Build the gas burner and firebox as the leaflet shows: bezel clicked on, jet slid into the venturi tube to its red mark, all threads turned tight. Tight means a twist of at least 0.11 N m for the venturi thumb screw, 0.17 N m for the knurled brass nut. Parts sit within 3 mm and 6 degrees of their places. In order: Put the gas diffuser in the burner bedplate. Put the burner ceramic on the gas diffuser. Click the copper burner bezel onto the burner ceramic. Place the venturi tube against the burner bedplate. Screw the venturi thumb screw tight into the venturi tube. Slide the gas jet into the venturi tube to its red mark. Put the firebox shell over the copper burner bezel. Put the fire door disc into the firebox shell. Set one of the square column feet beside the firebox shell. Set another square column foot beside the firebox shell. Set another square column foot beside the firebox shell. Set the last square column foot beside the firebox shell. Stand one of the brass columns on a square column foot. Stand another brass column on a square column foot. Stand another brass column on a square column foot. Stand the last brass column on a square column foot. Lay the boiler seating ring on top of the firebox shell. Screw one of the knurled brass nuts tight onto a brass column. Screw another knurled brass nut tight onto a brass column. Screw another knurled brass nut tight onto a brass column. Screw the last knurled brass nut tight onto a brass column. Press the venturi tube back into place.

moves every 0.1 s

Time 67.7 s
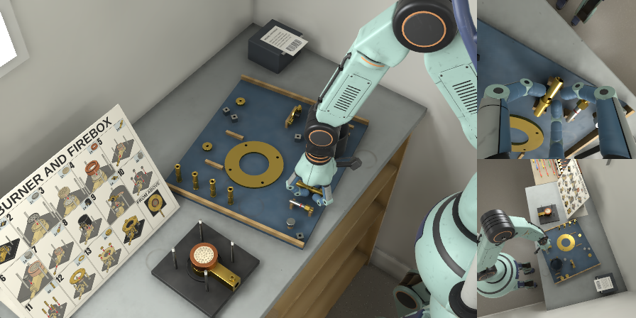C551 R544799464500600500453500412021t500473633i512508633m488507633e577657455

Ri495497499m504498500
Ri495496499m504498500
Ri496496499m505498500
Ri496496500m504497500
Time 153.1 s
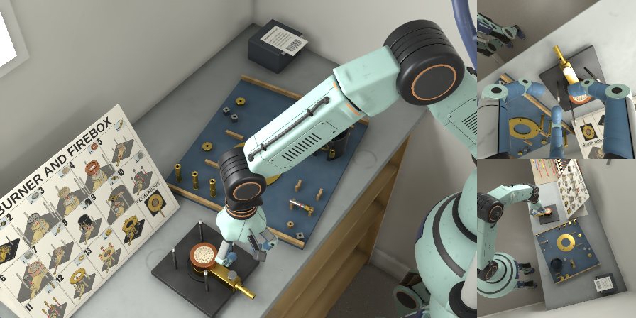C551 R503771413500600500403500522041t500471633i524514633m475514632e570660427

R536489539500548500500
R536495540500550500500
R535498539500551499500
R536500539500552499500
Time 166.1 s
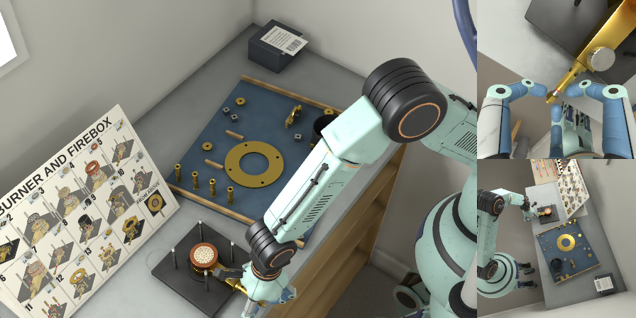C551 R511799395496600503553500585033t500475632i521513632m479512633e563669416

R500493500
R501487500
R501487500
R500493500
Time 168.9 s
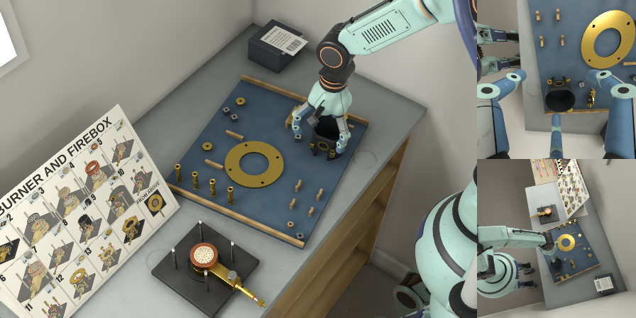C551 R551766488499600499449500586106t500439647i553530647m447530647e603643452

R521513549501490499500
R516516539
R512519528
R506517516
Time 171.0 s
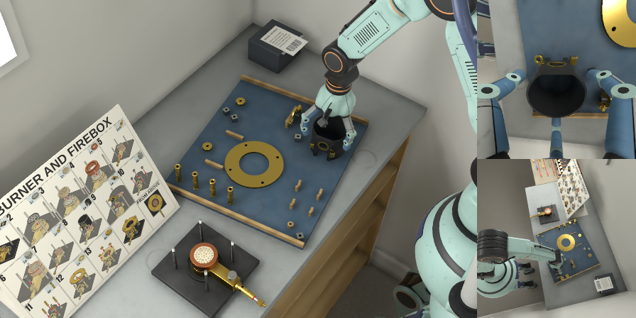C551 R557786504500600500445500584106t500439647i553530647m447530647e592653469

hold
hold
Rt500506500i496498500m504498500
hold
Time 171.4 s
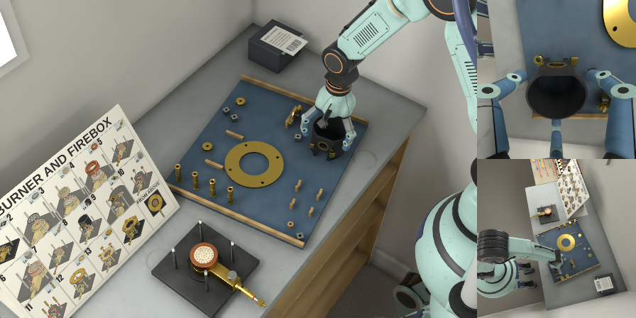C551 R557787504500600500445500584101t500442647i551529647m449529647e592653469

Ri496497500m504498500
Ri496497500m504498500
Rt500501500i496497500m504498500
Rt500501500i495498500m504498500
Rt500503500i495498500m504498500
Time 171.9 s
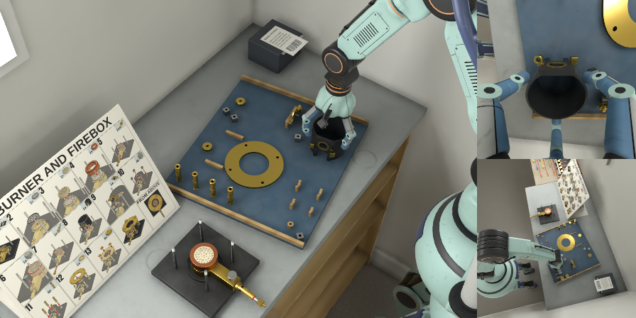C551 R557787504500600500445500584092t500445647i546526647m453527647e592653469

Rt500503500i499500500m499500500
Rt500504500m499500500
Rt500504500
Rt500503500i495497500m505498500
Rt500509499i486492499m514493499
Rt500516498i478487496m522488497
Rt500517497i476486495m523487496
hold
Rm522488496
R500500500
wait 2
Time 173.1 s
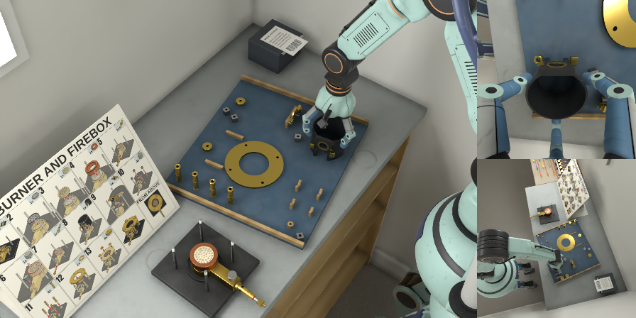C551 R557787504500600500445500584086t500450646i544525646m455525647e592653469

R500499500
R500496500
R500489500
R500481500
R500470500
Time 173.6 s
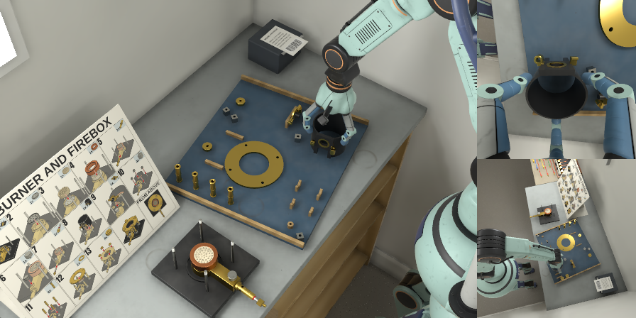C551 R557784504500600500445500584086t500450646i544525647m455525647e594651467

R500458499500499500500
R494450493500494500500
R486448484500488500500
R476457473499484500500
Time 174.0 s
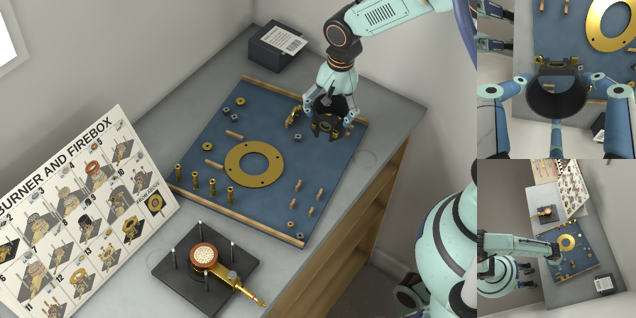C551 R554763500500600501438499578086t500450646i544525647m455525647e604644456

R467467463499482500500
R462479458499481499500
R459486455500480500500
R459494454499480501500
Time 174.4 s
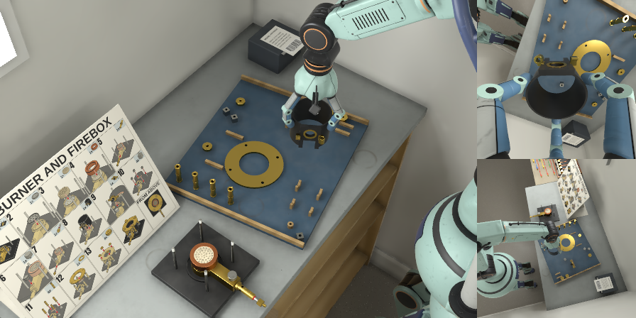C551 R539753483500600501418500557086t500450646i544525647m455525647e603643449

R459497452499479500500
R459499453499478500500i478486495m522489496
R459499454499479501500
R459500454499479501500
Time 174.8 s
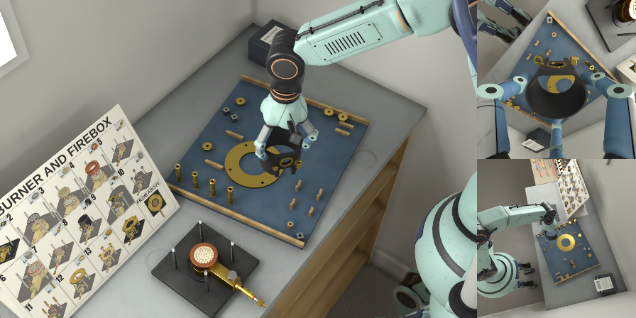C551 R520752462500600501404500528086t500450646i544525647m455526647e593646446

R459500453499479501500
R459500453499479501500
R460500453499479500500
R459501453499480500500
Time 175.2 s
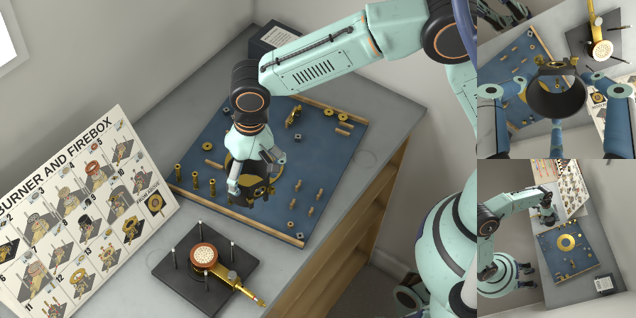C551 R503752442501600500400501496086t500449646i544525647m455526647e580652440

R459503454499481501500
R461507455499482501500
R463512457499484501500
R473525469499488501500
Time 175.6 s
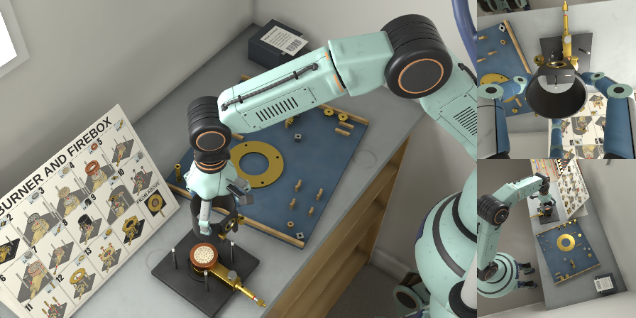C551 R485755422500600500405500469086t500449646i545525647m455526647e566663431

R484536483500492501500
R493537494
R499532498
R501523500
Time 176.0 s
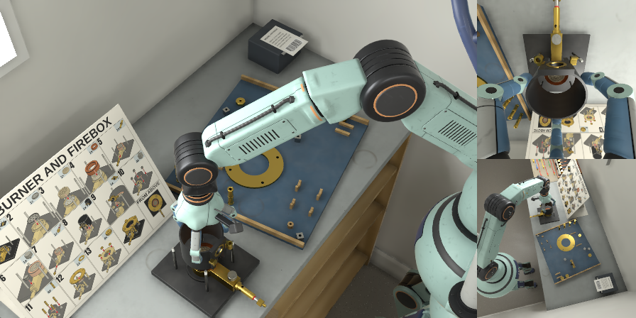C551 R481771417500600500407500462086t500449646i545525647m455526647e558671429

R501514501
R501505501
R500500500
hold
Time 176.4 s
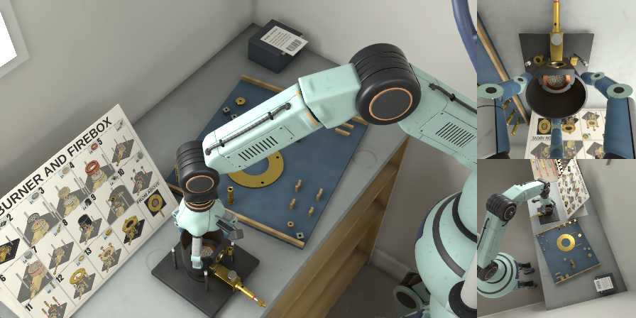C551 R481775417500600500407500463086t500449646i545525647m455526647e557673429

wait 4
R501499500
R501500500499500500500
R501502500
R501503500
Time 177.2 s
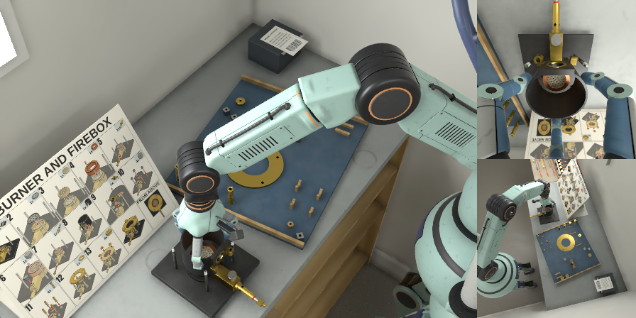C551 R481776417499600499407499463086t500449646i545525647m455526647e557673429

R500503500
R500503500
R500503500
R500504500
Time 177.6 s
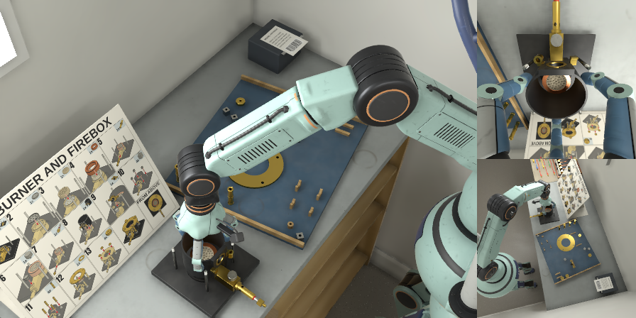C551 R481778417500600499407499463086t500449646i545525647m455526647e556674429

R500504500
R501503500
R501503500
R500504500
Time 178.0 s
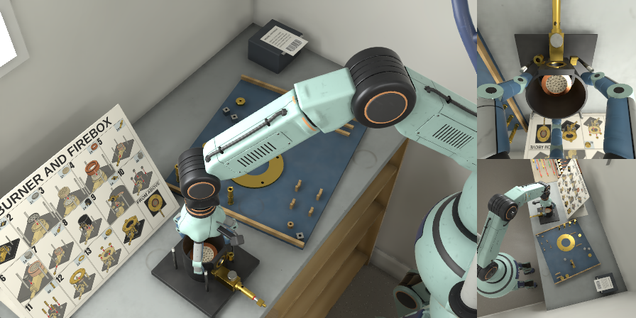C551 R481781417500600499407499463086t500449646i545525647m455526647e556675429

R500504500
R500504500t501516498i476487495m521488496
R500504500
R501504500
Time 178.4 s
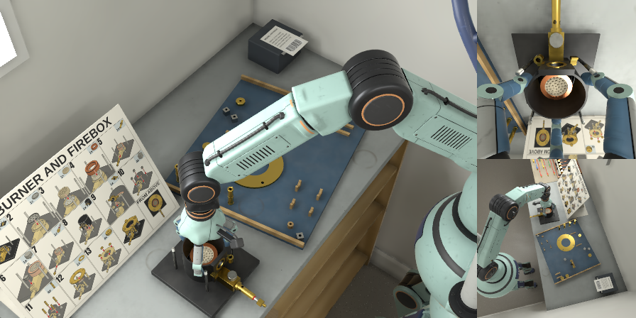C551 R481783417500600499407499463086t500449646i544525647m455526647e555676428

R501504500
R500503500
R500503500
R500498500
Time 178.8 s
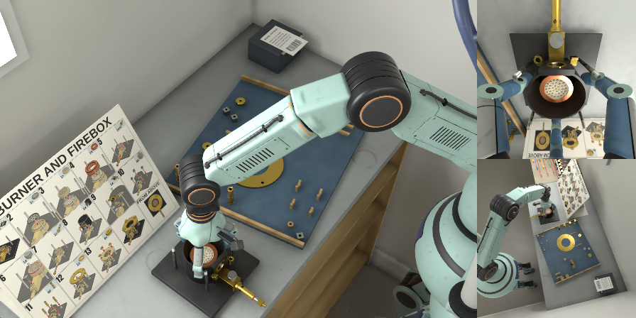C551 R481785417499600499407499463086t500449646i544525646m455525647e554677428

hold
hold
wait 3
R500500500t501514498i480488496m519491497
Rt500506500i492495500m508496500
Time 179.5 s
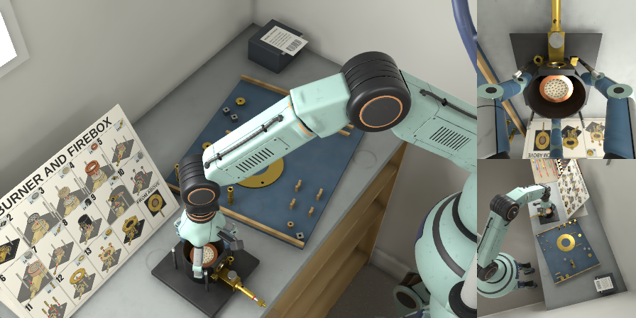C551 R481785417500600499407499463086t500449646i544525647m455525647e554677428

Rt500499500i501500500m499500500
Rt500497500i502501500m498501500
Rt500496500i504502500m496502500
Rt500491500i507504500m493505500
Rt500493500i506504500m494504500
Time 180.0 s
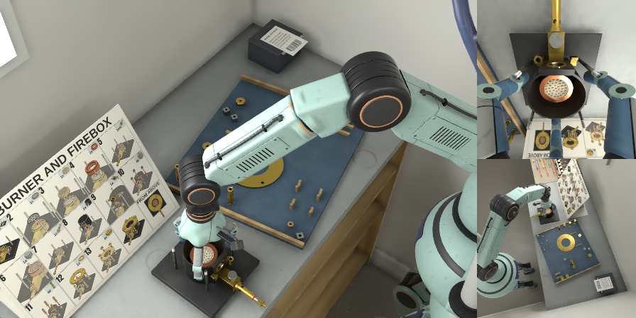C551 R481785417500600499407499463101t500441647i550529647m449529647e554677428

Rt500496500i503502500m497502500
hold
Rm501500500
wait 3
R500492500
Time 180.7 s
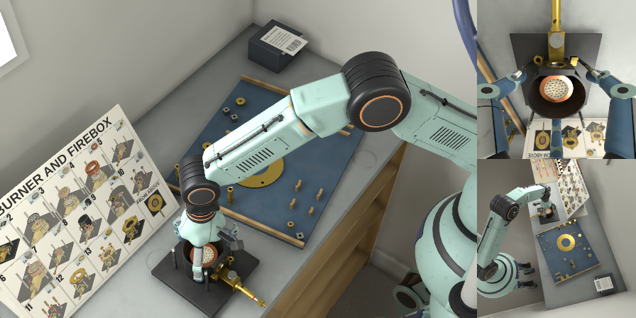C551 R481785417500600499407499463104t500440647i552530647m448530647e554677428

R500483500
R501471500
R502464503500504500500t500506500i495498500m504497500
R509465519500520500500t500512500i490495500m510494500
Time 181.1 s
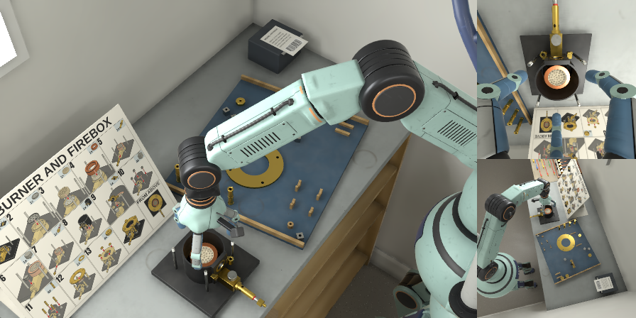C551 R482771418499600499405499469099t500443647i550529647m450529647e558671429

R518473536500537499500i490494500
R523483545499546499500t500507500i490494499m510494500
R525491547499549499500t500504500i490494494m510494494
R525496546500551499500t500505500i490494491m510494491
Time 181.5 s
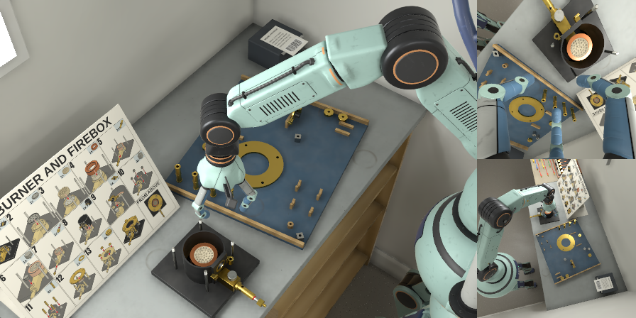C551 R492765438499600499408500538071t500453647i536521643m464521644e567662438

R523498545500551499500t500510493i489493488m511494487
R522499543500551499500t500512489i490494491m510494491
R522499542500550499500t500512488i490495495m510494495
R522499542500550500500t500510492i491495498m509495498
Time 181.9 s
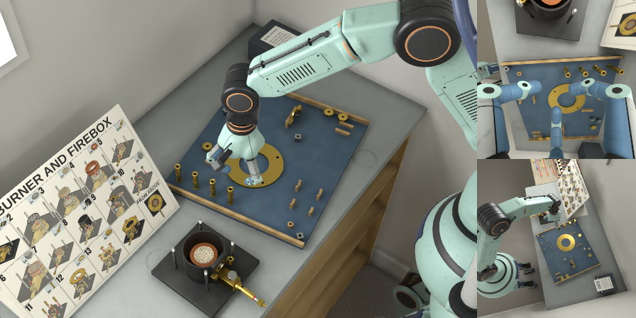C551 R502764457499600499460501592042t500468635i523514633m476513633e574657446

R522500541500550500500t500507496i490494499m510494499
R521500541501551499500t500505499i495497500m505497500
R521500540500549499500t500504500i496498500m505498500
R521500540500550499500t500506500i498499500m503499500
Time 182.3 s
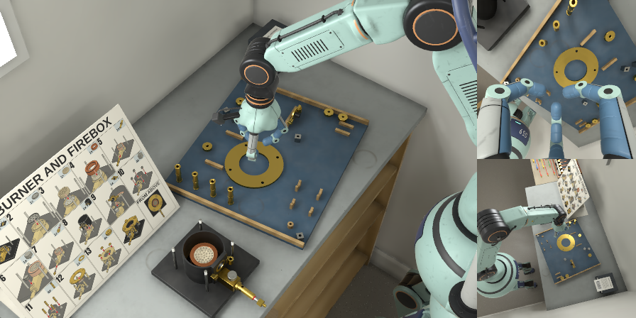C551 R512764475499600499536501593026t500475633i516509633m484510633e580654452

R522500541500550499500t500506500
R522500542501551500500t500505500
R522500542501550500500t500505500
R523501543500549499500t500502498i496498498m503498498
